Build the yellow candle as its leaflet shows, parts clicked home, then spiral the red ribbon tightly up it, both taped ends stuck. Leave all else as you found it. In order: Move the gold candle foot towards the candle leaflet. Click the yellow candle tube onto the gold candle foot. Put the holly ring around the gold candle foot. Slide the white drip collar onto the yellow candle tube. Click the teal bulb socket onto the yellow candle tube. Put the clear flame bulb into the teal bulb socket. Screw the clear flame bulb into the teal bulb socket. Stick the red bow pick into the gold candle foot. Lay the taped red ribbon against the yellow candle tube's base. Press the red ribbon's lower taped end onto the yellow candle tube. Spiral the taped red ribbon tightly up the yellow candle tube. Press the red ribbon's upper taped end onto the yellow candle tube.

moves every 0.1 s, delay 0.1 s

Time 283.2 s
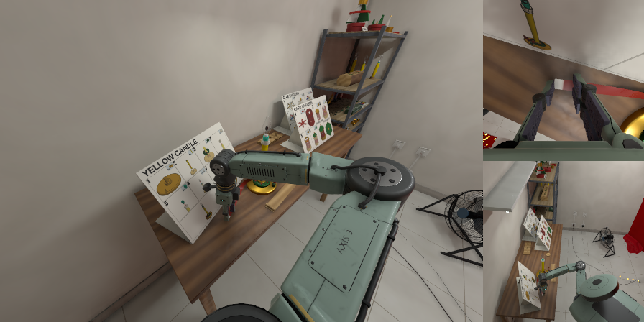C536 R486635349500600500521500598032e562556304

hold
R500502500
R500503500
R501504499
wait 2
R500504500499500500490
R500504500499500500490
R500504499499500500490
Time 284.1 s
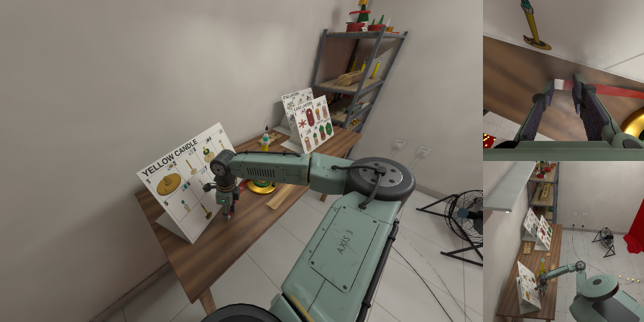C536 R486635350500600500521500598029e562556305

R501504499500500500490
R501504499500500500490
R500503499499500500491
R500503500499500500494
R500503500
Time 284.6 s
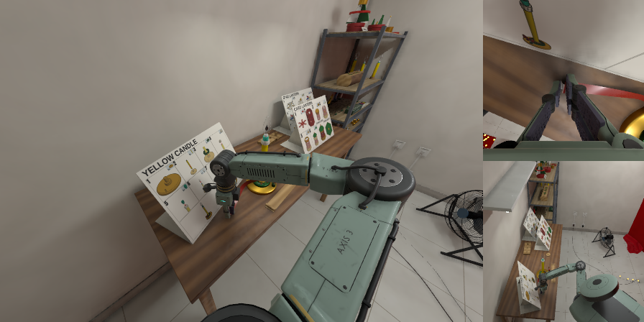C536 R486636349500600500521500598008e562556304

hold
R500504499
R500503500500500500495
R500504500
hold
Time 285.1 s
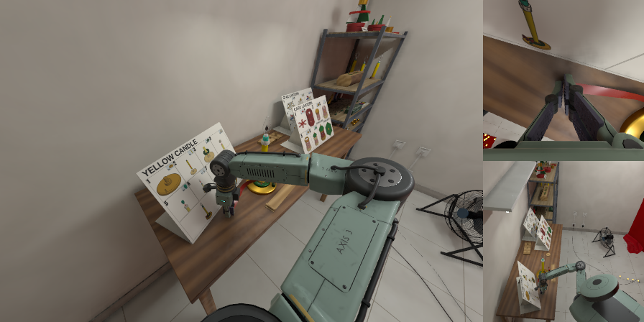C536 R486636349500600501521499598002e562556305

hold
hold
hold
hold
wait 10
R500496501
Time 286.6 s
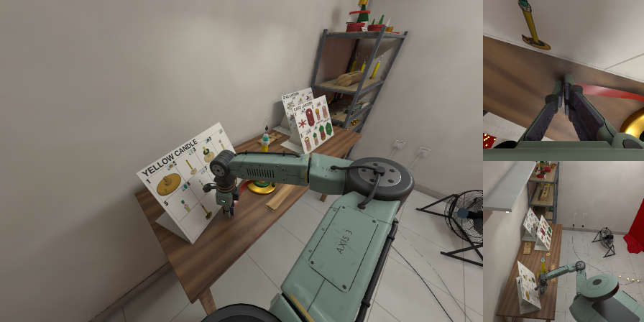C536 R486636349500600501521499598002e562556305

R501490501499500500500
R503478502500498500500
R504466503500497500500
R506458505501495499500e500480490
R506456505502494499500e500482490
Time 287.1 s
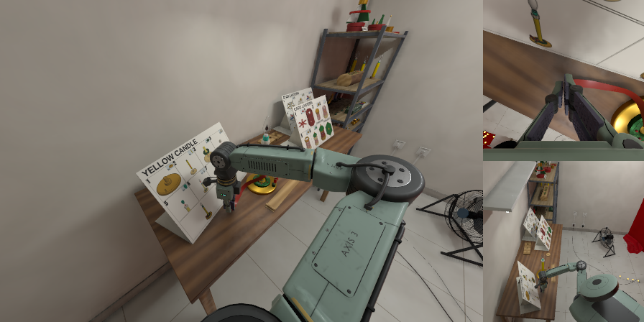C536 R487624351500600501518499598002e563550301

R506453505502493499500e502496495
R506452506502493499500e502499497
R506454506502493499500e498490496
R506453505502493499500
R506452505502494499500
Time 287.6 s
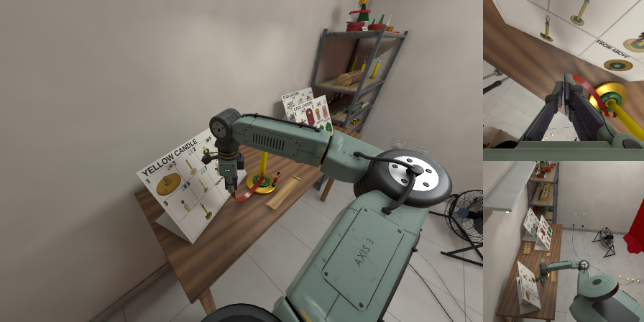C536 R491599353501600505505495600002e563545297

R506454505502494498500
R506454506502493498500e492482496
R506454506502493499500e492482496
R507455505502493499500e493485496
R510456504503493498500e494486495
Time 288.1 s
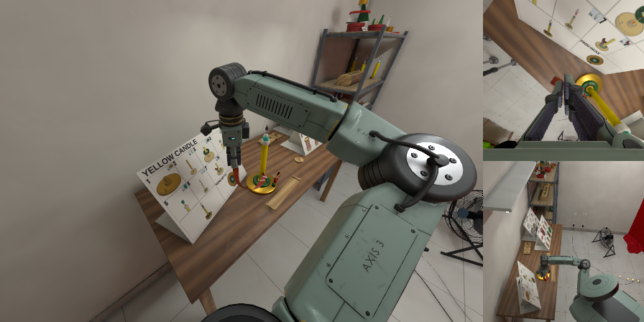C536 R494573356502600509493491599002e560537295

R518462503505491497500e500490490
R528468502507489496500e508495484
R536473500509487495500e515500479
R540477500509486494500e519504477
R538484500508485494500e518508480
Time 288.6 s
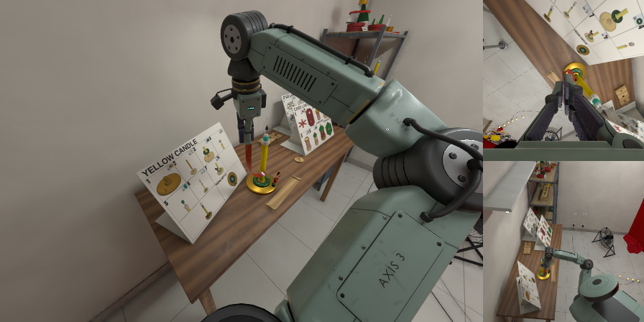C536 R508554357505597522472480594002e565535286

R534490500506484494500e516509483
R528495501505484493500e512505482
R525497502503485493500e510504485
R524498503503484493500e509507490
R524499504502483493500
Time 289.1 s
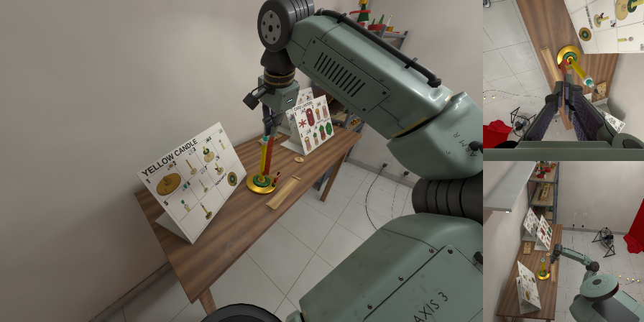C536 R524550357508594533444477579002e572539278

R524499505502483492500
R522498507501484492500
R520498510500484492500
R520499513500483492500
R519499515500483492500
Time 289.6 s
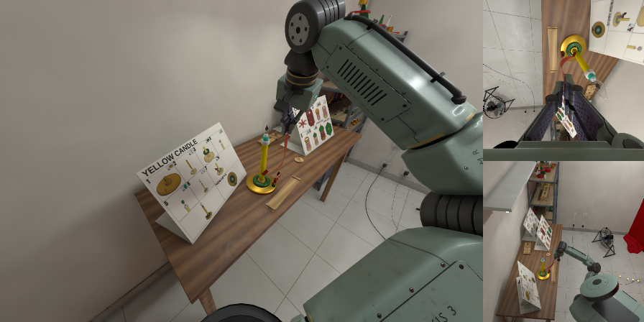C536 R537549361510592538419485556002e575544277

R517498515500483492500e499502504
R515498516499483492500e498500505
R514498517499483492500e497500507
R512498519499484492500e496500509
R511499519499483492500e495500510
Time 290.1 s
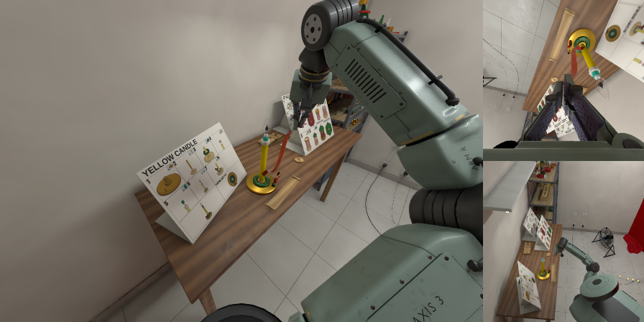C536 R545548370510591539404499527002e573544281

R509499519499483492500e494500510
R508498520499483492500e493499512
R506498521499484492500e492498513
R504499521499483492500e492499513
R503500521499483492500e491499513
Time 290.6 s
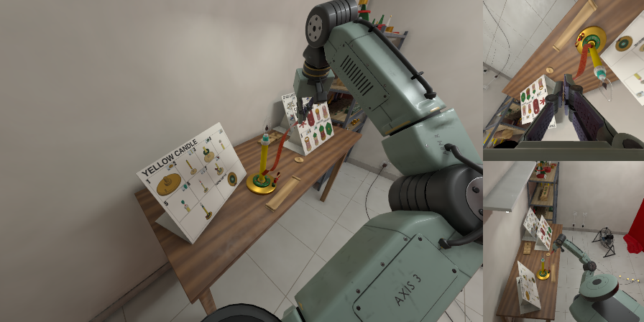C536 R550547381510591540401513496002e569544288

R502500520499484492500e491499512
R500500520499483492500e490498513
R498500520499483493500
R497500520499484493500
R496500519500484492500
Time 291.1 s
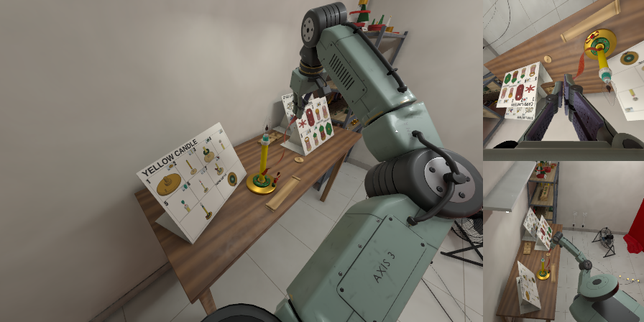C536 R550547392510591540410526465002e563543296

R495500519500483492500
R494500517499484493500
R496500510499491495500
R498500504500497498500
hold
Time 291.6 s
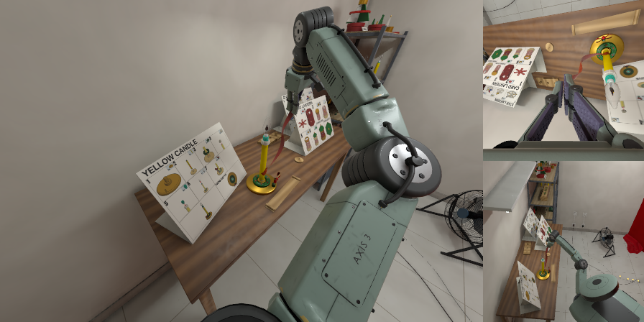C536 R548547400511590541425534444002e558542302

R500500500
hold
hold
R496500507500493497500
R492501514499486493500
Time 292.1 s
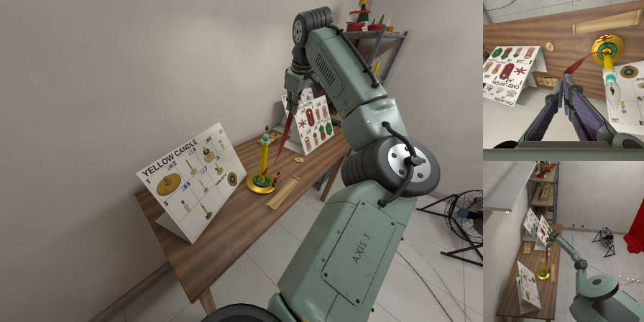C536 R548547400510590542425535443002e558543302

R489501517498483492500
R488501516499483492500
R488501514499483492500
R487501513499483492500
R485501513499483493500
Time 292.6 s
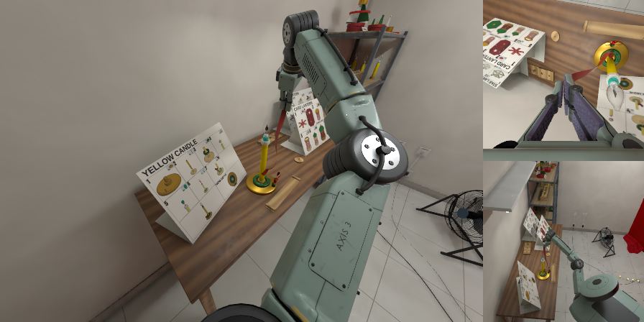C536 R542548409510590542452541422002e549542309

R484501512499483493500
R484501510499484492500
R483501509499484492500
R482501507499484492500
R481501506499483492500
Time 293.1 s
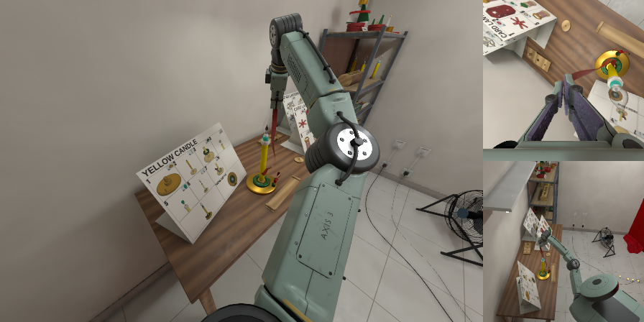C536 R533549415510590543485544411002e543542314

R481501504499483493500
R481502503498482493500e492497503
R481502501498483492500
R481501500499484492500
R480501498499483493500
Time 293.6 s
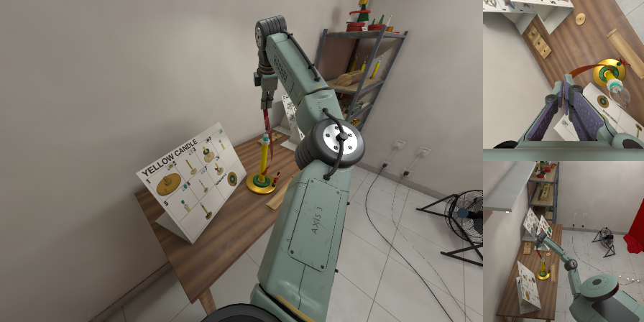C536 R522549416509590543520541411002e539541316

R481502497498483493500
R482502495498483492500
R481502494498483492500
R482502492498483493500
R482502491498483493500
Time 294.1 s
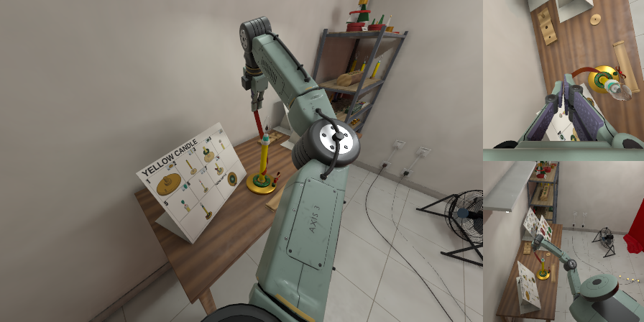C536 R512550414508590543553533422002e539542316

R483502490498483493500e503498497
R484503489498483493500
R485503487498484493500
R485504487497484493500
R483505485497483493500
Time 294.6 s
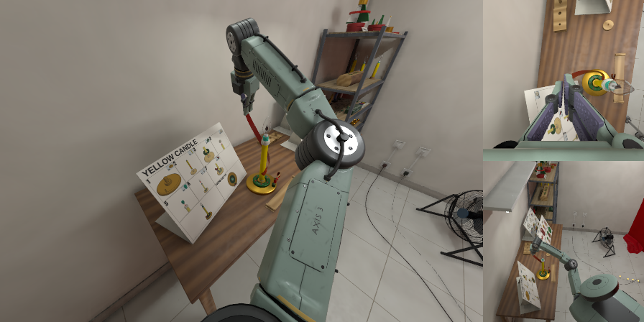C536 R503552408507590543578521441002e540542315

R483506484496483494500
R484507483495483494500
R485508483494483495500e501500499
R485508482494483495500
R486508481494484495500
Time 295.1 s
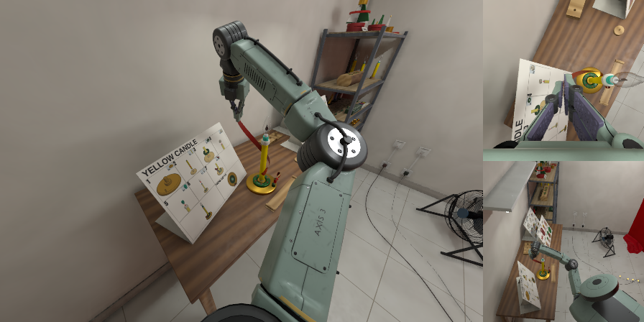C536 R494555399505593537595508468002e542542315

R488510479494483495500
R489511476494483495500
R492511474494483495500
R494512473494483496500e510504495
R496513472494482497500
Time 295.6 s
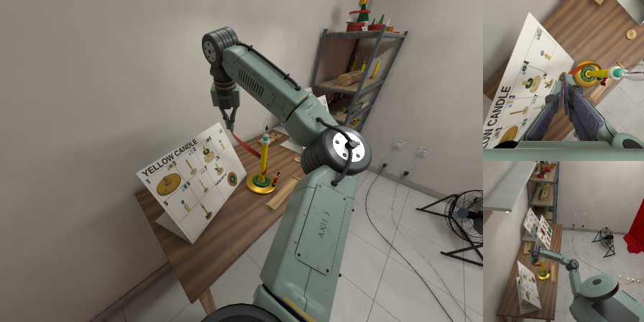C536 R488561386504596529600496499002e545545314

R497513471494482497500
R500515470494483497500e514506493
R504519469493483497500e518500486
R510523468492483498500e521504485
R514526467492483498500e524513486
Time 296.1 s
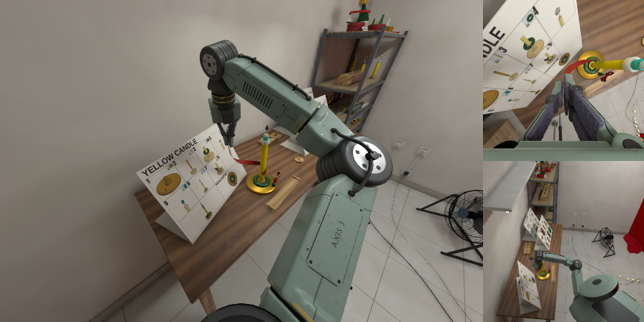C536 R489570370501598519594492532002e555548308

R515528467492484499500e524508481
R514530469492485499500e522508481
R511535475493487499500e519516487
R508541481495490500500e516525493
R506545486497492500500e515528494
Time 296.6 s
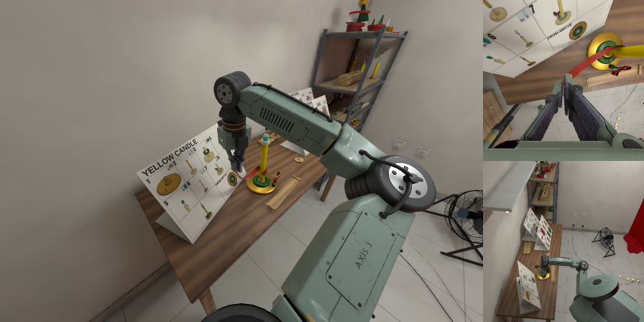C536 R495587354500600507582496558002e566557300

R504541489498494500500e512525495
R502526493498496500500e507515497
R501509498
R500500500500500500500
hold
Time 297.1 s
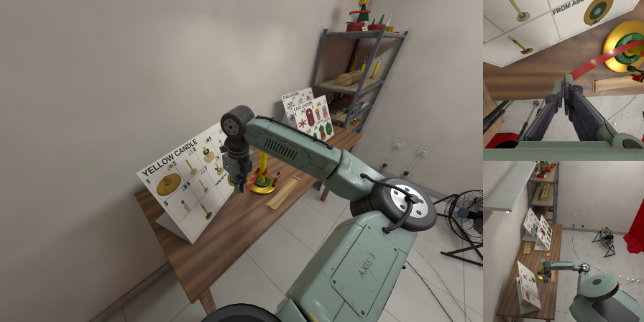C536 R497601350499600504577498564002e569564299

R500500500
hold
R501512498500498500500
R503531493499496500500
R504545490498494500500e510525493
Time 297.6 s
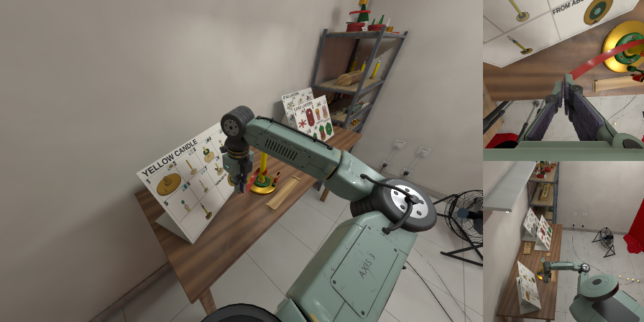C536 R497605350499600504576498565002e571568298

R504547489498494500500e510524491
R504544490498494500500e508523492
R504541491499494500500
R502533494499496500500
R501526496
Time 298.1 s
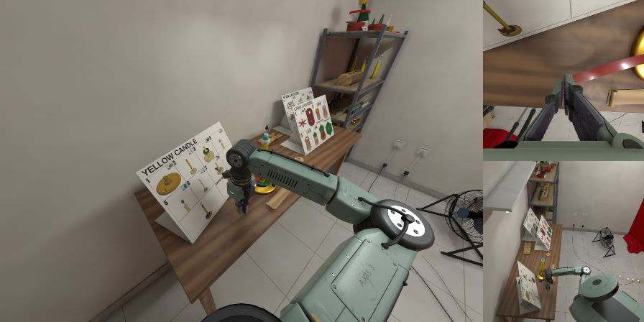C536 R499628344499600500568500573002e575579295

R501519498
R501513500
R500507500
hold
hold
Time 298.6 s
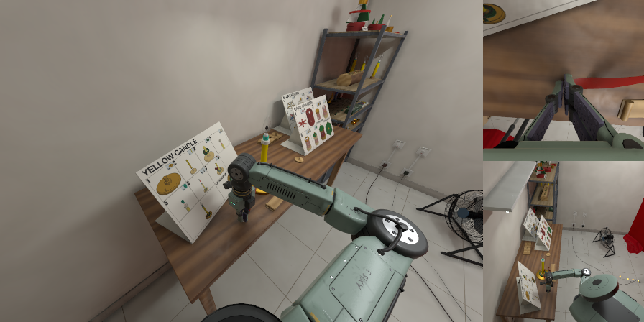C536 R499635344499600500568500573002e575583294

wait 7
R500500500
hold
hold
hold
R500501500500500500540
R500502500500500500540
R500502500500500500540
R500502500500500500540
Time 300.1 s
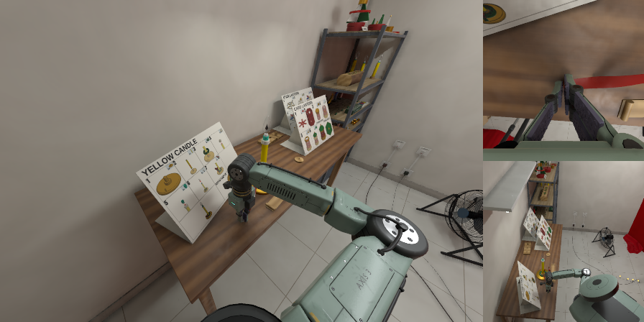C536 R499635344499600500568500573007e575583294

R500502501500500500540
R500502501500501500540
R500495500500501499533
R500487500500501499500
R500480500501504500500
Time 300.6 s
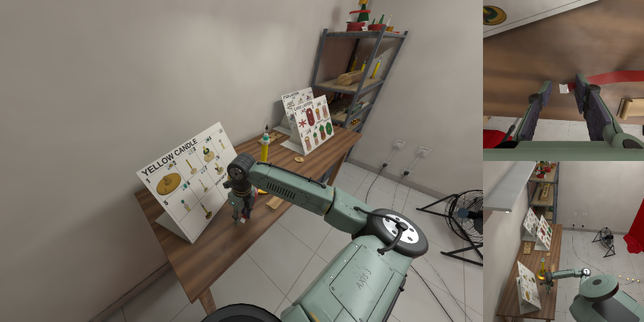C536 R499633344500600501568500573051e575581294

R500480499500508500500
R498483493500513500500
R495487490500518499500e500488500
R497492492500525499500e499488500
R498497497500533500500e501492499
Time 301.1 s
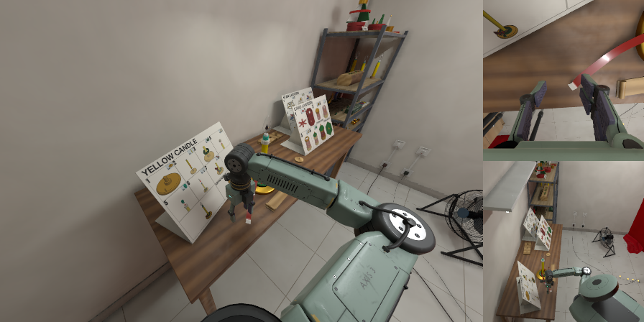C536 R498624341501600501584498554060e574575295

R500500500500542501500e502492497
R500501500500550501500
R500501500500553501500e500491498
R500500500501553501500
R500499500501554500500e500489498
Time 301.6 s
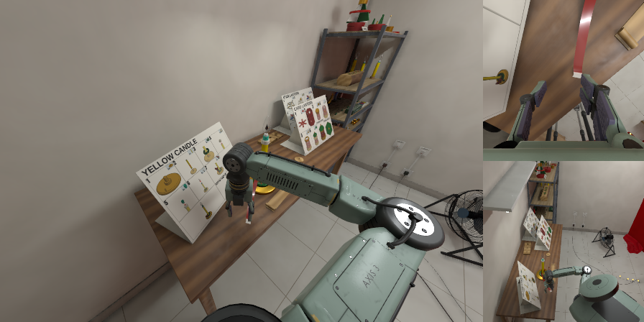C536 R498624341501600501596500471060e575571293

R500500500500553501500e499488498
R500500501500553501500
R500500500501554501500e499487497
R500500500501554500500
R500500500500554501500
